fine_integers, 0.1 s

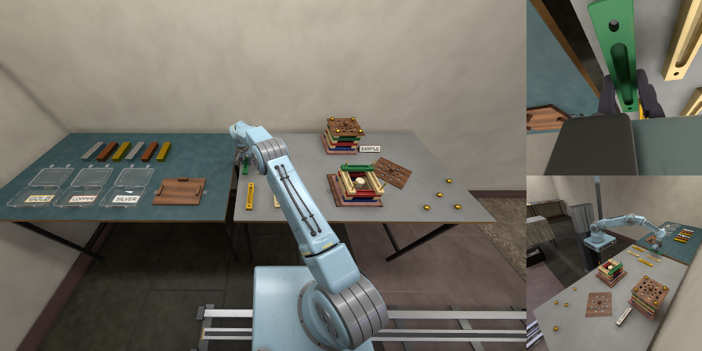R 697 289 49, -1 0 -100, -4 -100 0, 27. Base. Camera 19 185 713, 66 0 -75, 0 -100 0
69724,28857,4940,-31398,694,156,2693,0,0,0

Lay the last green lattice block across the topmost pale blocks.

68852,26918,8760,-31358,1674,151,1719,3,-19,0
